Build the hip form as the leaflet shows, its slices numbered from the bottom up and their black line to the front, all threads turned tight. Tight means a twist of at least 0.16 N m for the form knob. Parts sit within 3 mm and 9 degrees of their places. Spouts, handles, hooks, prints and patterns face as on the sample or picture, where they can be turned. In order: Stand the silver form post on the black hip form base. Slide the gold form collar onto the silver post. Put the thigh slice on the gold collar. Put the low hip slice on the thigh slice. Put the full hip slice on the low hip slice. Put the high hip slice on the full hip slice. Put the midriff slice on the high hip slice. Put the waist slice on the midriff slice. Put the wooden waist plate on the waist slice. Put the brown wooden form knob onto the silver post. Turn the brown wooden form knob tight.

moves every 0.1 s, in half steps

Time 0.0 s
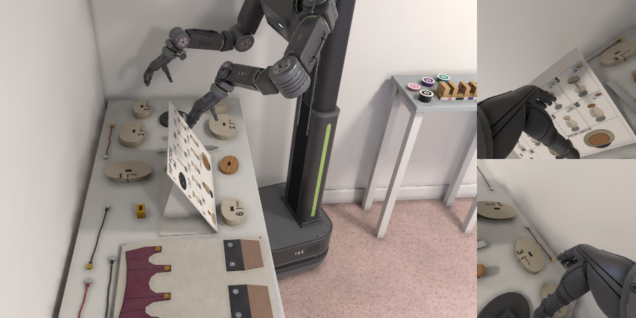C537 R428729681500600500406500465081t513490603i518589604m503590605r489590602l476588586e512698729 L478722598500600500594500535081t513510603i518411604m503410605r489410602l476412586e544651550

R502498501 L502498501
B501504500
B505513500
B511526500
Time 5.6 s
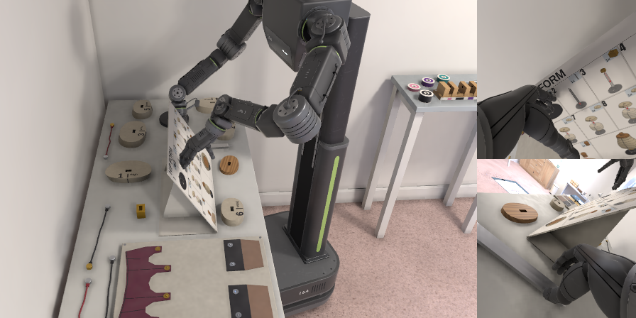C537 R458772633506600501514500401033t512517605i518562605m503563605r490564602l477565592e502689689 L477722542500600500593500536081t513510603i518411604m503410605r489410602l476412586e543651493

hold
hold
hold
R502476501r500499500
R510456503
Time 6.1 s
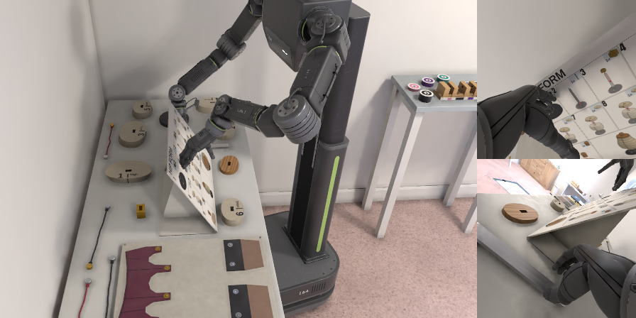C537 R458772634506600501515500401033t512517605i518562605m503563605r490563602l477565592e502689689 L477722542500600500593500536081t513510603i518411604m503410605r489410602l476412586e543651493

R540452510
R573468519499502502500
R584494520
R573518519
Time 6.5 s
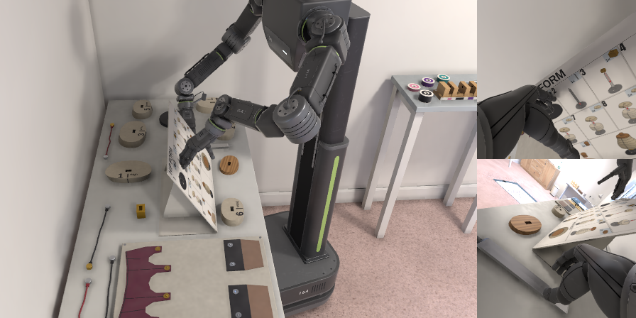C537 R466766636505600501514500401033t512517605i518562605m503563605r490563602l477565592e508686699 L477722542500600500593500536081t513510603i518411604m503410605r489410602l476412586e543651493

R548534510500500500500
R523540505
R509530501
hold
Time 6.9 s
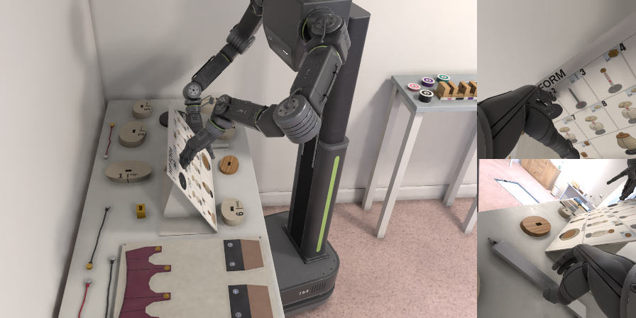C537 R472771637505600501514500401033t512517605i518562605m503563605r490563602l477565592e511687699 L477722542500600500593500536081t513510603i518411604m503410605r489410602l476412586e543651493

hold
hold
hold
hold
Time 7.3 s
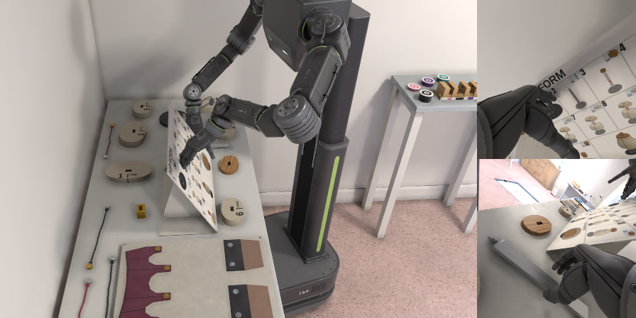C537 R472772637505600501514500401033t512517605i518562605m503563605r490563602l477565592e511688698 L477722542500600500593500536081t513510603i518411604m503410605r489410602l476412586e543651493

R502502501t501499500i500501500m500501500r500501500l500501500
R502506501
R503508502
R503510502
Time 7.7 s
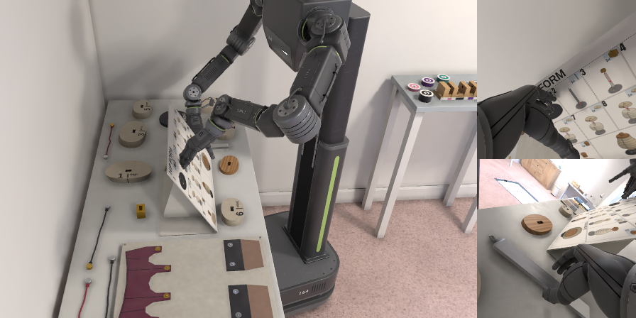C537 R472773637505600501514500401035t513516605i518563605m503563605r490563602l477565592e511688698 L477722542500600500593500536081t513510603i518411604m503410605r489410602l476412586e543651493

R502510501
R503512499
R501512498
R503512499
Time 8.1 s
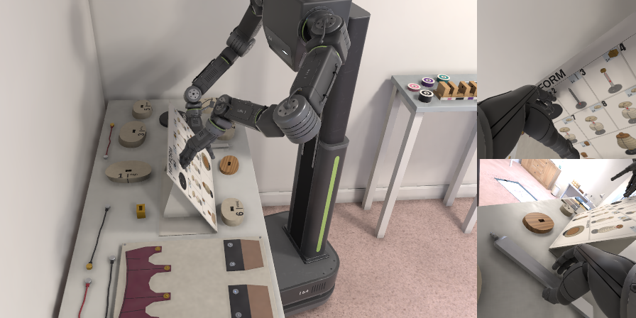C537 R472776637505600501514500401035t513516605i518563605m503563605r490564602l477565592e511689696 L477722542500600500593500536081t513510603i518411604m503410605r489410602l476412586e543651493

R502510501
R502510501
R502512501
R500512500
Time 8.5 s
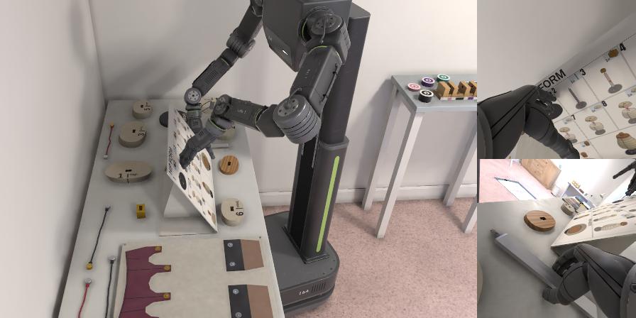C537 R472777637505600501514500401035t513516605i518563605m503563605r490564602l477565592e511690695 L477722542500600500593500536081t513510603i518411604m503410605r489410602l476412586e543651493

hold
R502498501t499500500
hold
hold
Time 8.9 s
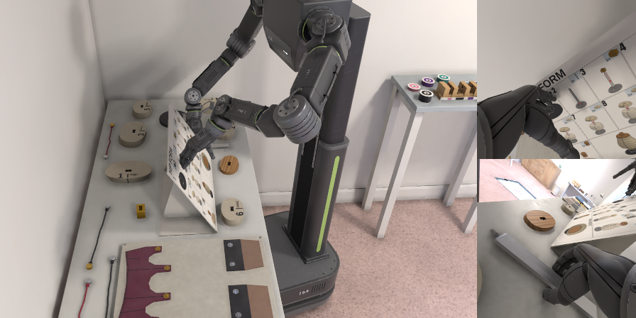C537 R472777637505600501514500401035t513515605i518563605m503563605r490564602l477565592e511690695 L477722541500600500593500536081t513510603i518411604m503410605r489410602l476412586e543651493

Rm500500501
hold
hold
Rt500505500i500495500m500496500r500495500l500496500
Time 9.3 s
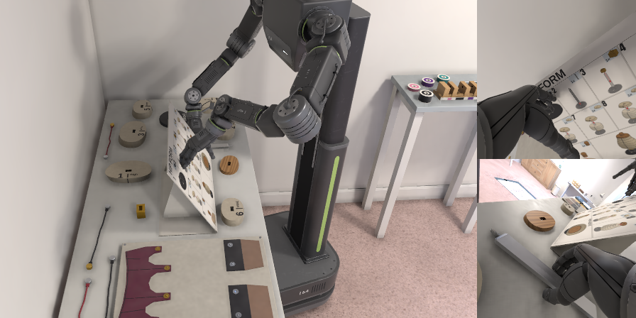C537 R472777637505600501514500401035t512515605i518563605m503563605r490563602l477565592e511690695 L477722542500600500593500536081t513510603i518411604m503410605r489410602l476412586e543651493

Rm500495500
Rt500505500i500495500m500495500r500495500l500496500
Rt500505500i500495500m500495500r500494500l500496500
Rt500505500i500495500m500495500r500495500l500496500
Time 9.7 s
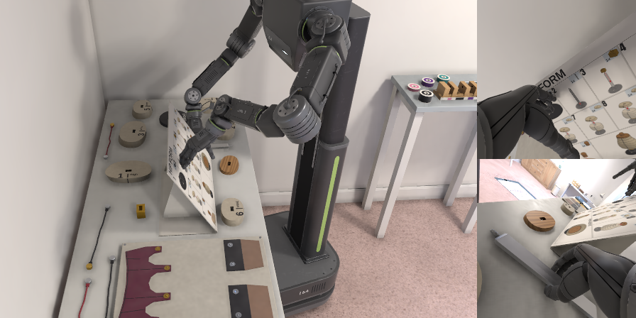C537 R472777637505600501514500401023t512522605i518557606m503557605r490556602l477560592e511690695 L477722542500600500593500536081t513510603i518411604m503410605r489410602l476412586e543651493

Rt500505500i500494500m500495500r500494500l500495500
Rt500502500i500494500m500495500r500494500l500495500
Ri500498500m500499500r500499500l500495500
Rt501509497i500497498m500499499r500498499l500494500
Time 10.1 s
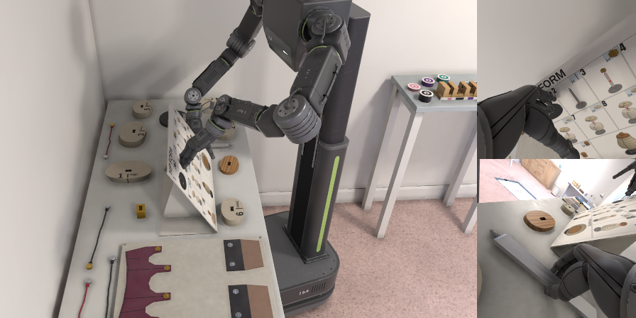C537 R472777637505600501514500401020t512521605i518553606m503554606r489553603l477554592e511690695 L477722541500600500593500536081t513510603i518411604m503410605r489410602l476412586e543651493

Rt501517495i500494498m500498499r500497499
Rt502521493i499491497m500496498
Ri499490497
Rm500495498
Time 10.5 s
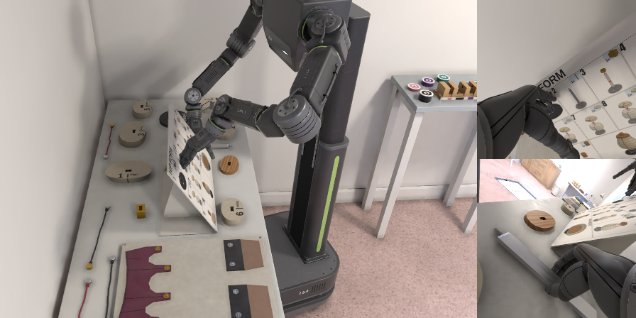C537 R472777637505600501515500401017t513524604i517554606m503554605r489553603l477550592e511690695 L477722542500600500593500536081t513510603i518411604m503410605r489410602l476412586e543651493

Rt501518494r501496499
hold
hold
hold
hold
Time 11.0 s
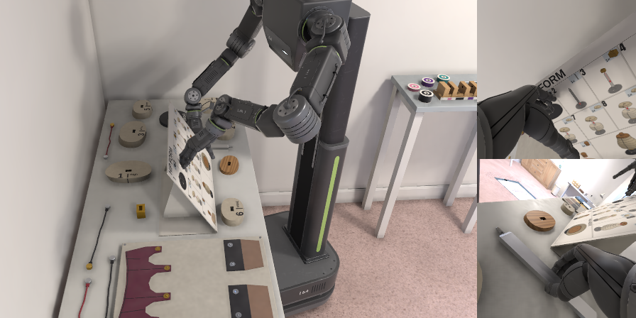C537 R472777637505600501514500401017t514524604i517554606m503554605r490552603l477550592e511690695 L477722542500600500593500536081t513510603i518411604m503410605r489410602l476412586e543651493

hold
R503498499
Rt499518494i500489497
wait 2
R502476501
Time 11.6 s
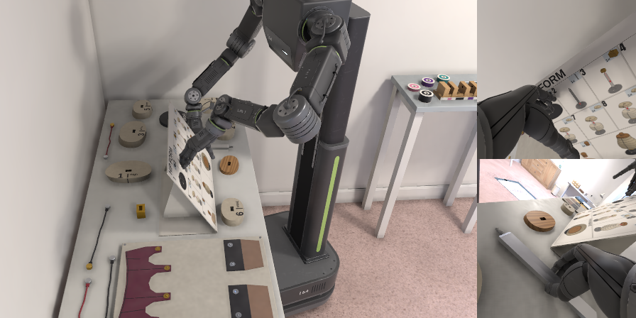C537 R472777637505600501514500401017t513524604i517554606m503554605r490552603l477550592e511690695 L477722542500600500593500536081t513510603i518411604m503410605r489410602l476412586e543651493

R502450501
R499426502500498500500
R495418504503496499500
R478424513511488505500
